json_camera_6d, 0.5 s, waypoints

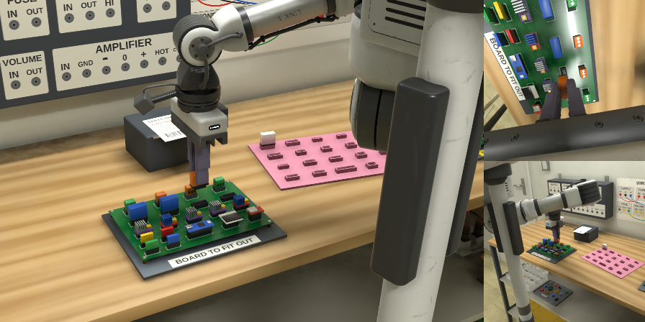R -70 20 1126, -2 88 47, -48 -42 77, 11. Base. Camera 628, 2 -88 -47
{"arm": {"position": [-0.070, 0.020, 1.126], "rotation": [-0.878, 0.210, -0.430, -0.478, -0.420, 0.771], "gripper": 0.011}, "base": [0.000, 0.000, 0.000]}

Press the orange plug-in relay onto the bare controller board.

{"arm": {"position": [-0.069, 0.035, 1.134], "rotation": [-0.882, 0.213, -0.422, -0.472, -0.421, 0.774], "gripper": 0.000}, "base": [0.000, 0.000, 0.000]}
